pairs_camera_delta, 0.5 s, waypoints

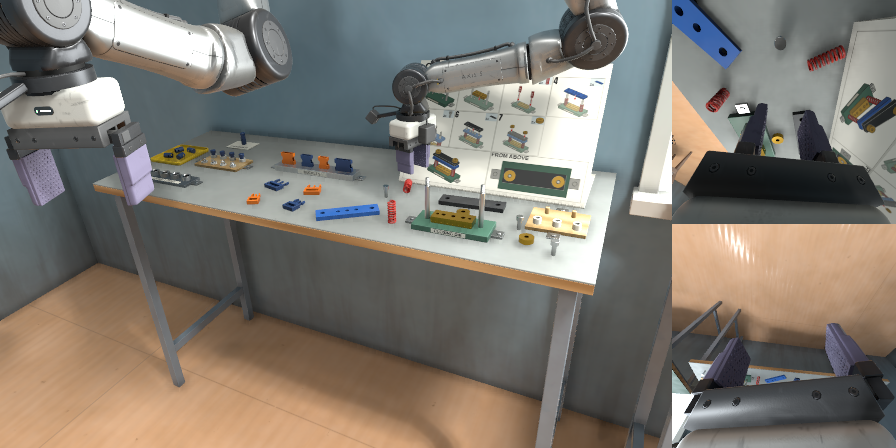R -249 -37 512, 8 88 47, -98 0 18, 94. L 169 -131 1099, 8 88 46, 74 -36 57, 40. Base. Camera 1304, -8 -88 -47

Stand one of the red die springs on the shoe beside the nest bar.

R: position x=+0 y=+0 z=+0 | L: position x=-8 y=-10 z=+29 rotation rx=+2.7 ry=+29.9 rz=+15.4 | base forward=+0 left=+0 turn_left=+0.0
